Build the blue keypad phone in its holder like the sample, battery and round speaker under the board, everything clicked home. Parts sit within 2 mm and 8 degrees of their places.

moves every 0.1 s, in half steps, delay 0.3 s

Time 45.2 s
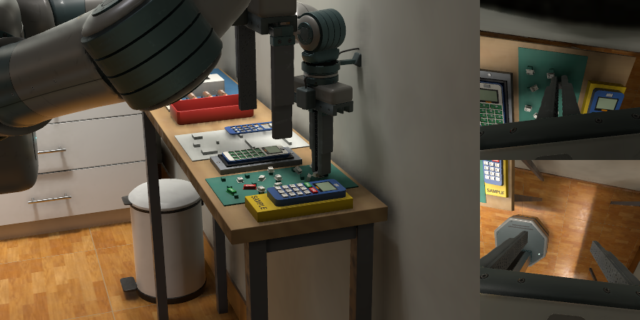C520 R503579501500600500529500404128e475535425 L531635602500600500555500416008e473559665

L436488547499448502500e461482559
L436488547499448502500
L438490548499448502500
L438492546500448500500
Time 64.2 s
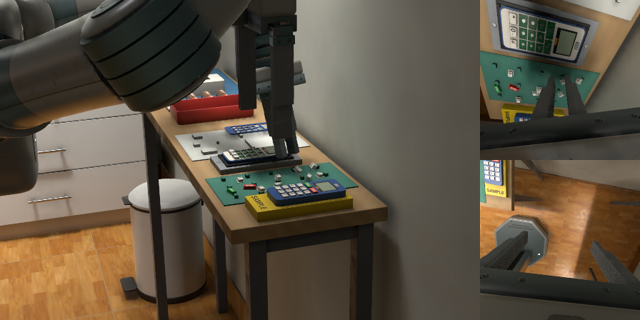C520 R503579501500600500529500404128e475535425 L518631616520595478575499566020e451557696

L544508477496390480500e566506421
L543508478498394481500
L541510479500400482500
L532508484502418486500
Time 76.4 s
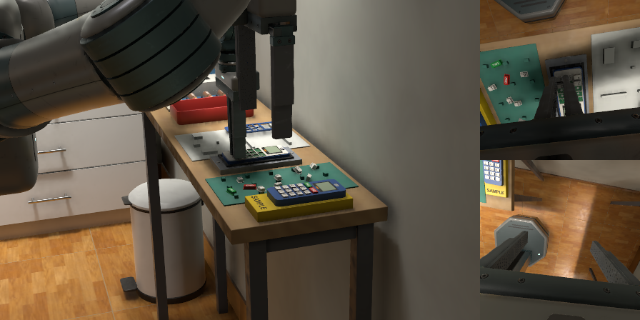C520 R503579501500600500529500404128e475535425 L493633624500600500473500596013e450559697

hold
hold
hold
L499500502500498500500
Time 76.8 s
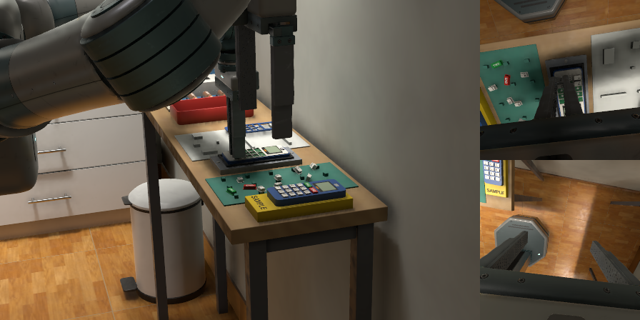C520 R503579501500600500529500404128e475535425 L493633624500600500473500596013e450559697

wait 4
L498500499498500499507
hold
hold
hold
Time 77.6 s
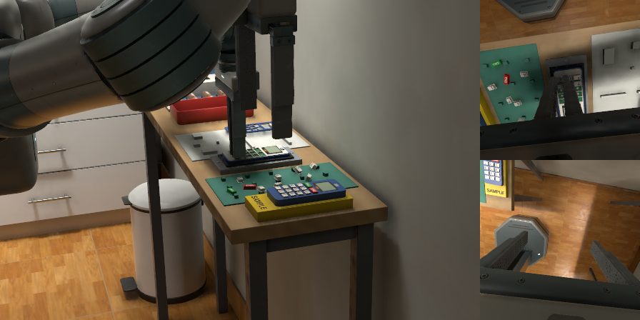C520 R503579501500600500529500404128e475535425 L493633624500600500472500596013e450559697

L497494501
L497486501
L497480496
L496482485500502500500
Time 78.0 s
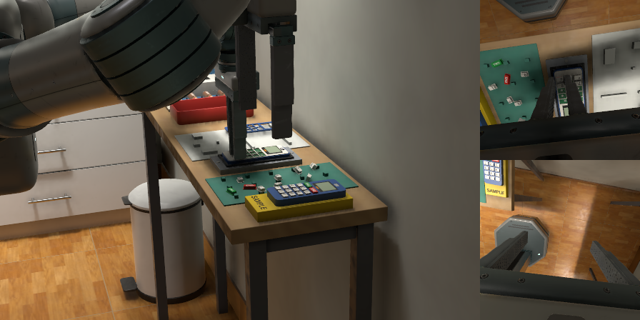C520 R503579501500600500529500404128e475535425 L493633623500600500472500596020e450559697

L494492462
L491502434500504500500
L492514414500506500500e555504440
L491526407500506500500e558508432
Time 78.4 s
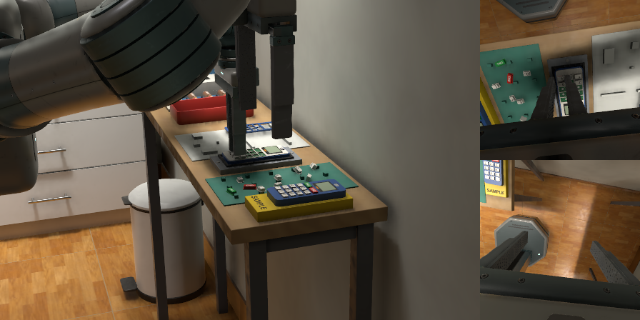C520 R503579501500600500529500404128e475535425 L493631622500600500472500596020e450558697

L490530418500506500500e551512440
L491528440e537518454
L493522463
L495516482
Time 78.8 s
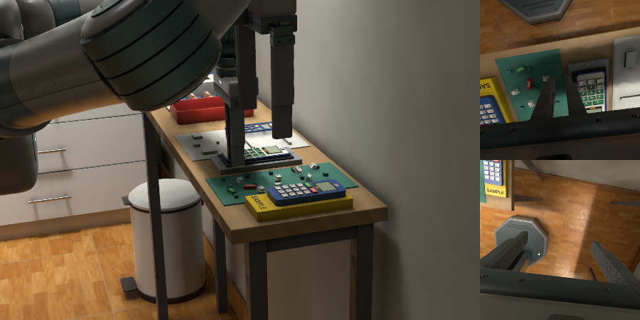C520 R503579501500600500529500404128e475535425 L492633610500600500475500597020e458558689

L496514494
L498510499
L498508499
hold
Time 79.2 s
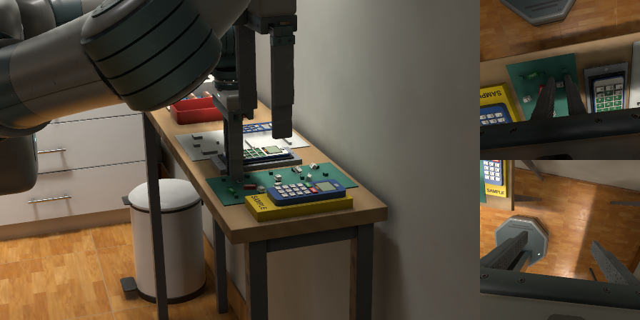C520 R503579501500600500529500404128e475535425 L491637604500600500476500597020e462560683

hold
hold
hold
L499498502500500500490
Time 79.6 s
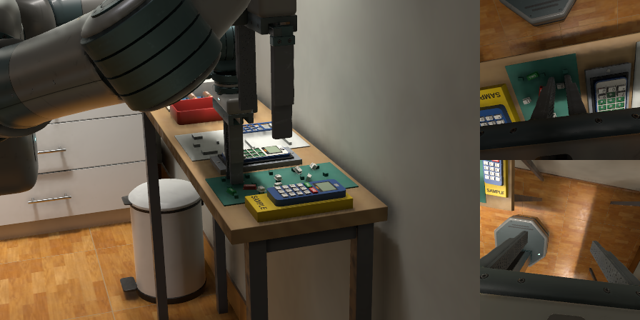C520 R503579501500600500529500404128e475535425 L491638603500600500476500597020e463561683

hold
hold
L497498501
hold
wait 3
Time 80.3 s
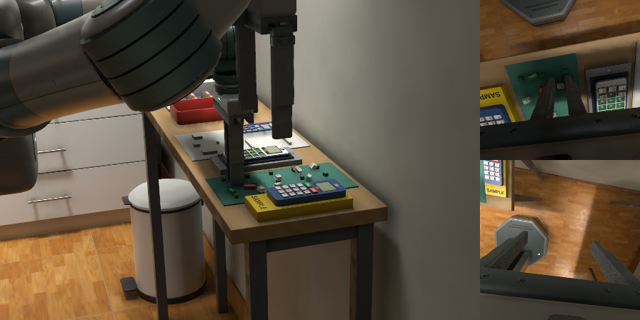C520 R503579501500600500529500404128e475535425 L491638603500600500476500597020e463561683

L497494501
L497488501
L498480510
L498474523
L498468550
L499464581500498500500
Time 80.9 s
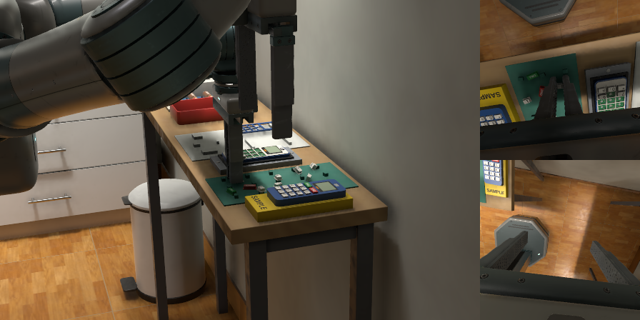C520 R503579501500600500529500404128e475535425 L491638603500600500476500597013e463561683

L499466606500496500500
L499476615500494500500
L500488599
L498500574500496500500
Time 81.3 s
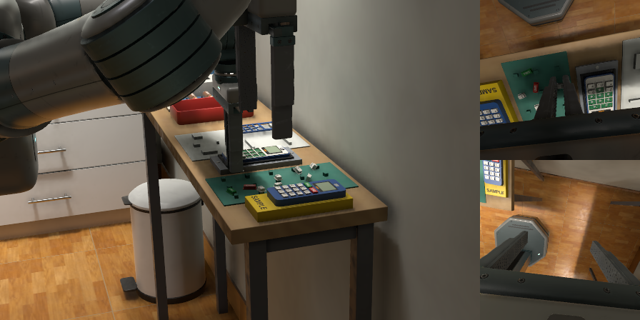C520 R503579501500600500529500404128e475535425 L491633609500600500476500597013e459559688

L498506546
L498508523
L499508511
L498506504
